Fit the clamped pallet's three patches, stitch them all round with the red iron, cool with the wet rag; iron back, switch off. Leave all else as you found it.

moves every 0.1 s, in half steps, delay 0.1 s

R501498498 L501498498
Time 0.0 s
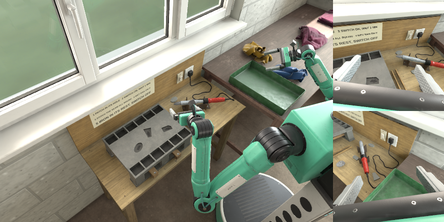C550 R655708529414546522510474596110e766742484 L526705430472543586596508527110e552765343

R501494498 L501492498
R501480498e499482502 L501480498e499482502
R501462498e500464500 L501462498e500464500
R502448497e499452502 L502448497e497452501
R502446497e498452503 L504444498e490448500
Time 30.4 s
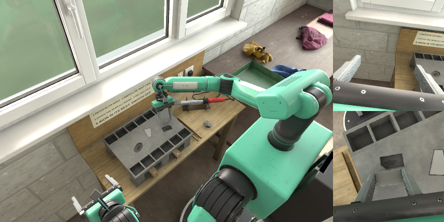C550 R507752447520590461411500454053e590707474 L442687325437543565574508566110e503748258

R506508470
R508514460
R507516458
R506518470
R503518488
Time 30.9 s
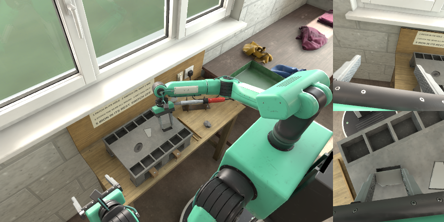C550 R508756438520590461411500454053e590710473 L442687325437543565574508566110e503748258

R504514498
R503510499500502500512
hold
hold
hold
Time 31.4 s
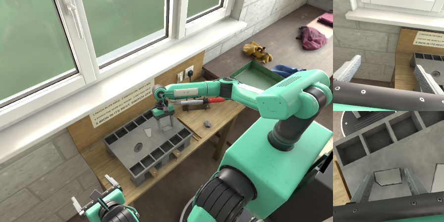C550 R508758437519590461411500455065e590711472 L442687325437543565574508566110e503748258

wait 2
R504482505502498501514
R507464515504498505500
R513460548507496512500
R523474583510494517500
R527490606514492519500
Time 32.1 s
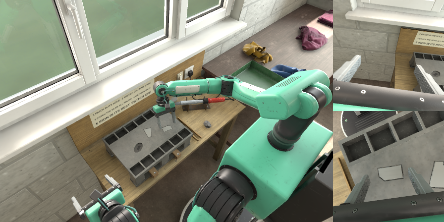C550 R509753442517592464412498453079e592708475 L442687325437543565575508566110e503748258

R527500610515490520500
R525508612515488520500
R525512609515488520500
R524518611518490520500
R522526610519490518500
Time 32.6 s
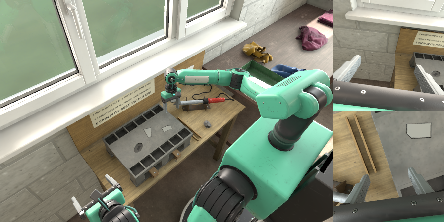C550 R515754470503597477418489444079e607704483 L442687325437543565574508566110e503748258

R518538604520490514500
R513548601521490512500
R510554599523488513500
R509556596524488511500
R512560593523490509500
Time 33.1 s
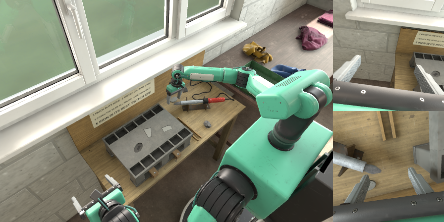C550 R519766501491599496426491433079e616705486 L442687325437543565574508566110e503748258

R512562586522490507500
R510554567515492506500
R507540546512494503500
R504520522
hold
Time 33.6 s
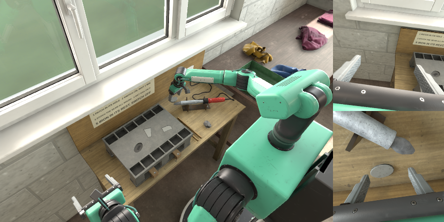C550 R521778518486599509432497427079e616707485 L442687325437543565574508566110e503748258

hold
hold
R500514510503496499500
R500528522503490499500
R501534520501490498500
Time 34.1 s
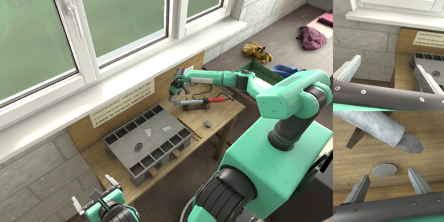C550 R521782521486598511434499425079e615709484 L442687325437543565574508566110e503748258

R499532512499494497500
R499524504
R500516500498500499500
R503506499
hold
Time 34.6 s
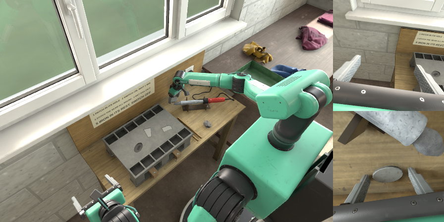C550 R521788523488599510436500423079e611711482 L442687325437543565574508566110e503748258

hold
R503498499500500500495
hold
R501498498500500500495
hold
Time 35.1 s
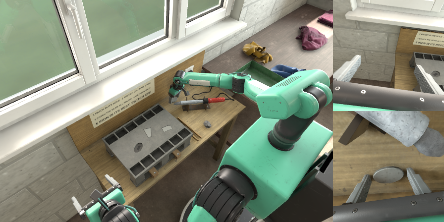C550 R521788523488599510436500423069e611711482 L442687325437543565574508566110e503748258

R501498498502500501495
hold
R503498499500500500495
hold
R502498501500500500495
